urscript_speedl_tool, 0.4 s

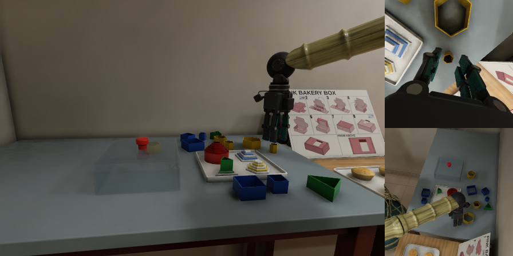R 288 170 680, 1 100 0, 86 -1 51, 42. Camera 233, 0 21 98, 100 -1 0

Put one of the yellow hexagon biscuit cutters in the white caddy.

speedl(in_tool([0.001, -0.003, 0.049, 0.00, 0.00, -0.04]), a=5)
rq_move(159)
